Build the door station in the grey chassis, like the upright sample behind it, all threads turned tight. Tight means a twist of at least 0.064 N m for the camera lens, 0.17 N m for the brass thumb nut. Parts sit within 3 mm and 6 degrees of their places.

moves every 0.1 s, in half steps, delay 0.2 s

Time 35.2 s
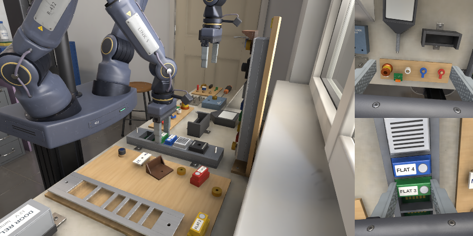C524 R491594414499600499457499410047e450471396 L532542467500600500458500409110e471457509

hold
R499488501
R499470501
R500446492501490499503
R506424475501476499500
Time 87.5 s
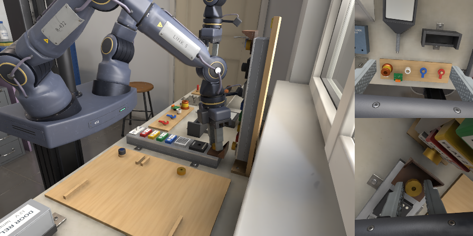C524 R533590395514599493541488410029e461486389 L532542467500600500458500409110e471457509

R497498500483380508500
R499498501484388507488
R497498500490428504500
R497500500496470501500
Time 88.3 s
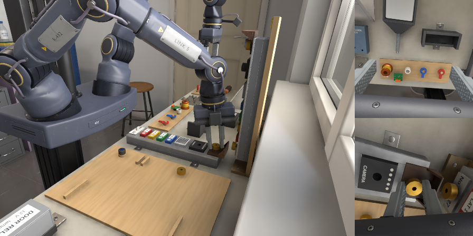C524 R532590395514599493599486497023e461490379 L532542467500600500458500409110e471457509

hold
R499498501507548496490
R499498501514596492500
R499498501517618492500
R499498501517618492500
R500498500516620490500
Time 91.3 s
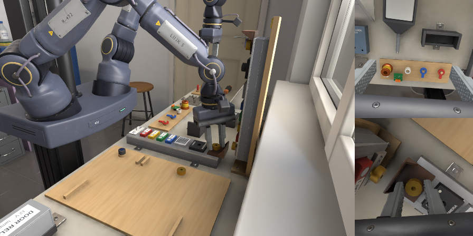C524 R532590395514599493408511463029e462484403 L532542467500600500458500409110e471457509

R499498499483382508500
R499498499483380508500
R497498500483382508500
R497498500483382508500
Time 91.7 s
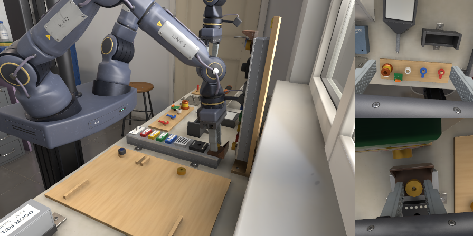C524 R533590395514599493468498405029e462484395 L532542467500600500458500409110e471457509

R499498501483380508500
R499498499483382508500
R497500500483380508500
R497500500483382508500
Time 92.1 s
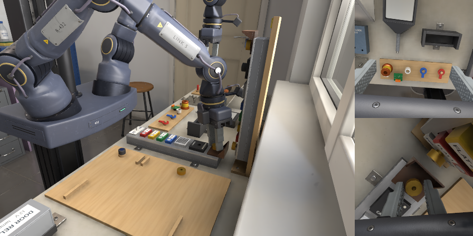C524 R533590395514599493550487414029e461486387 L532542467500600500458500409110e471457509

R497500500484390507488e498520463
R499498499490426504500
R499498499497470503500
R499498501
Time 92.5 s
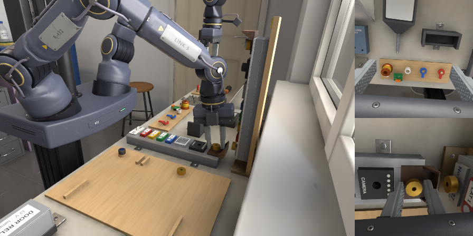C524 R533590395514599493597485483029e461490380 L532542467500600500458500409110e471457509

R499498501500498500500
hold
hold
R499498501500500497490
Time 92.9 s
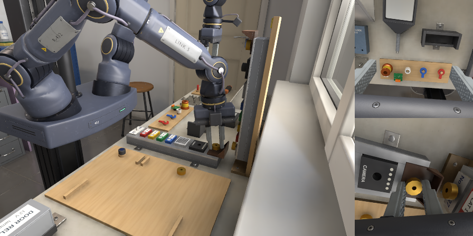C524 R532590395513599494599486496023e461491378 L532542467500600500458500409110e471457509

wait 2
R499498501507548496500
R499498501513596493500
R500498503516620490500
R500498503517618489500
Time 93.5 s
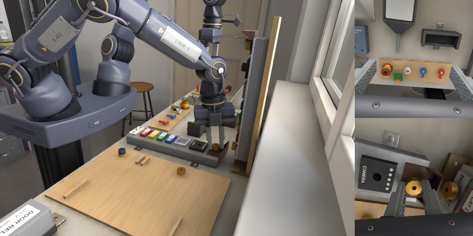C524 R532590395513599494598486485023e461490379 L532542467500600500458500409110e471457509

R500498503517620489500
R501498501517618489500
R501500501516620490500
R500500500516620490500
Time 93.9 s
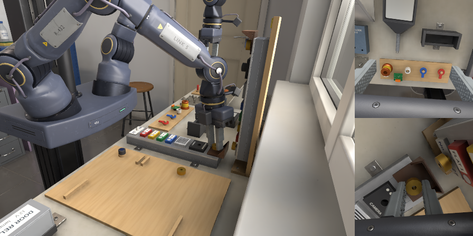C524 R532590395513599494552487415023e461487386 L532542467500600500458500409110e471457509

R500500500517618492500
R500500500519618490500
R500498500517618489500
R501498499517620489500
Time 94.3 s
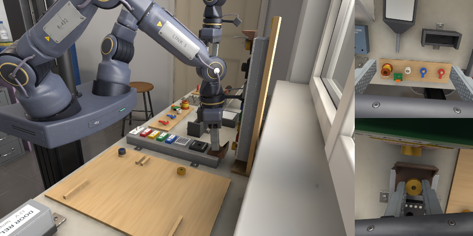C524 R532590395513599493468498405022e462485394 L532542467500600500458500409110e471457509

R499498499519618490500
R499500499519620490500
R499500499517620489500
R499500499517620489500
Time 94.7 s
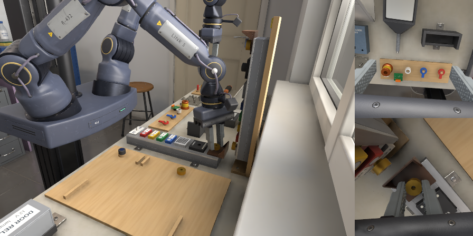C524 R532590395513599493408509462022e463484403 L532542467500600500458500409110e471457509

R499500499517618489500
R499500499516612490510
R499500499510574493506
R499500499503524497500
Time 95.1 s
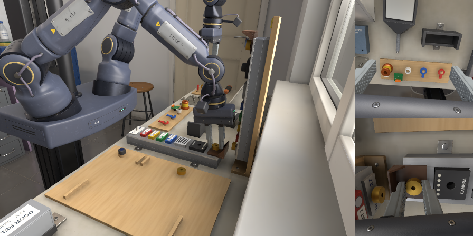C524 R533590395513599494412515546023e463484411 L532542467500600500458500409110e471457509

R499500499493460501500
R497498500486410505500
R497498500483384505500
R497498500483378505500
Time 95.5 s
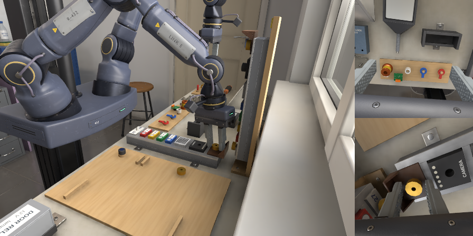C524 R533590395514599494425515564030e463485413 L532542467500600500458500409110e471457509

R499498499483380508500
R499498499483382508500
R499498499483380508500
R497498500484384507500
